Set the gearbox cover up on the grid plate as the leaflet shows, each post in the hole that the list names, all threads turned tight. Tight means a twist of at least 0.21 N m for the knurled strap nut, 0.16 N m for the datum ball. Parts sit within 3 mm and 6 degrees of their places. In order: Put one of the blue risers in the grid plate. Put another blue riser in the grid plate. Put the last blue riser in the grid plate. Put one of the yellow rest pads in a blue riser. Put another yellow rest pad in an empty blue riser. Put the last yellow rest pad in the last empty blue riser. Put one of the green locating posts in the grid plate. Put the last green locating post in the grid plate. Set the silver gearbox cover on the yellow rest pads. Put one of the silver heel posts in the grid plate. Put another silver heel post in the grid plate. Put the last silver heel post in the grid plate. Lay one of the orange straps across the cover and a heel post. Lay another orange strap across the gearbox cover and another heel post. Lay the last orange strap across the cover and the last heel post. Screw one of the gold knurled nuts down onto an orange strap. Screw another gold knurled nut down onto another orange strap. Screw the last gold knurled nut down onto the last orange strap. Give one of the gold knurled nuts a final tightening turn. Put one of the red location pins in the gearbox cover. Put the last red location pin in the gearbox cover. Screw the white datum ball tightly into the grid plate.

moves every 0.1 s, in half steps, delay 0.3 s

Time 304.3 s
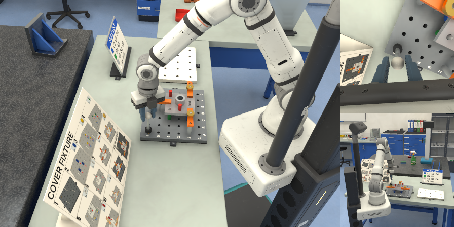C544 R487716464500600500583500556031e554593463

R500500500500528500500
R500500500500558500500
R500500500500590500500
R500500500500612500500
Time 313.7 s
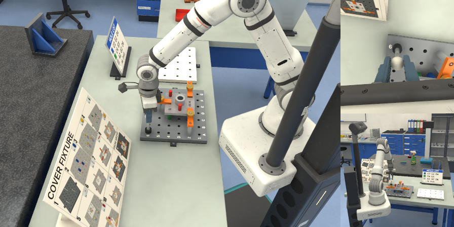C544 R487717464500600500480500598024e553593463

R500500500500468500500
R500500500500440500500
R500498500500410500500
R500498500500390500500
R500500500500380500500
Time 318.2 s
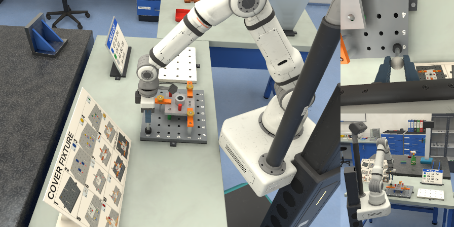C544 R487717464500600500491500400024e553593463

R500500500499622501500
R500500500500622500500
R499500501500622500500
R500500500501622501500
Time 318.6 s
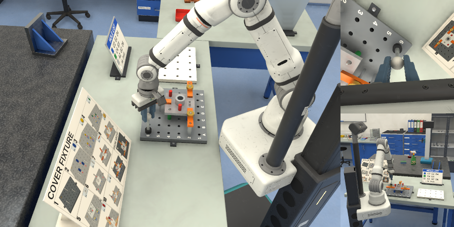C544 R487717464500600500416500445024e553593463

R500500500501622501500
R500500500499622501500
R500500500499618501500
R500500500500604500500
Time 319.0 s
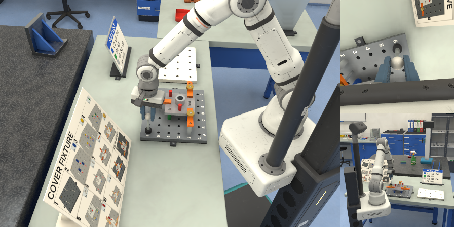C544 R487717464500600500405500531024e553594463

R500500500500582500500
R500500500500546500500
R500500500500516500500
hold
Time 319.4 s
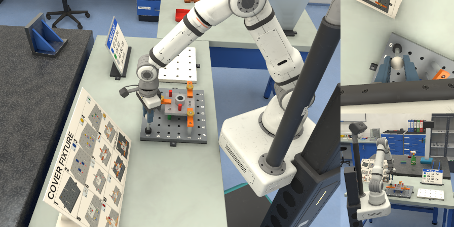C544 R487717464500600500460500592024e553593463

hold
R500500500500498500510
R500500500500492500507
R500500500500470500500
R500500500500444500500
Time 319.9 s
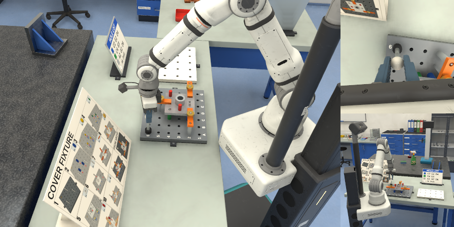C544 R487717464500600500480500598024e553593463

R500500500500418500500
R500500500500396500500
R500500500500386500500
R500500500500384500500
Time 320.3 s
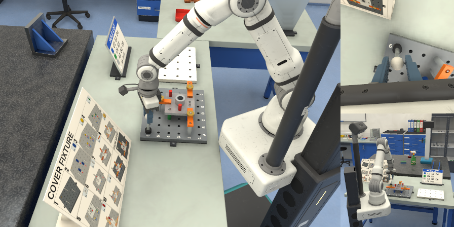C544 R487717464500600500459500591031e553593463

R500500500500384500500
R500498500500384500500
R500498500500386500500
R500500500500386500500
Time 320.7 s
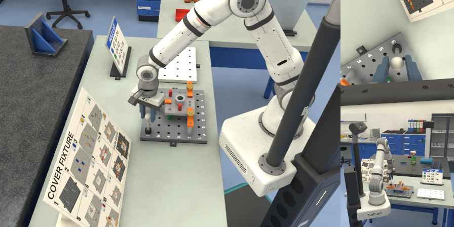C544 R487717464500600500403500524031e553594463

R500500500500384500500
R500500500500384500500
R500500500500384500500
R500500500501384501500
